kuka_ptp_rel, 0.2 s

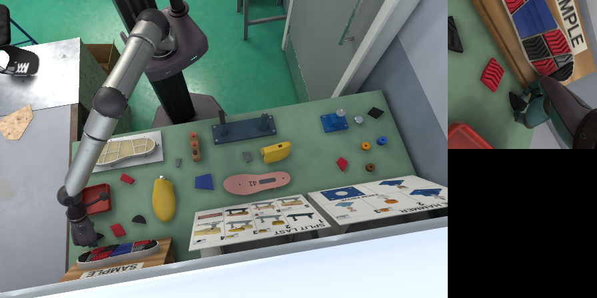R joints 49 83 -27 41 75 35 -96, 498 -620 864, -5 -30 -95, 98 -18 0, 16, tips 15 24 123, 16 66 123, 6 44 71, -10 40 64, -21 40 58. Torso joints 780. Base. Camera 878 -188 1999, -32 15 -93, 56 83 -6

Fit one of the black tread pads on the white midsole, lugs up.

PTP_REL {A1 0.05, A2 0.09, A3 -0.09, A4 -0.28, A5 -0.14, A6 0.11, A7 0.26}
GRIP(0.6)
SET_thumb({thumb_x -1.5, thumb_y -6.2, thumb_z 2.6})
SET_index({index_x -1.2, index_y 5.9, index_z 3.1})
SET_middle({middle_x 0.1, middle_y 0.0, middle_z -2.3})
SET_ring({ring_x 0.0, ring_y 0.0, ring_z -2.0})
SET_little({little_x 0.4, little_y -0.4, little_z -1.2})
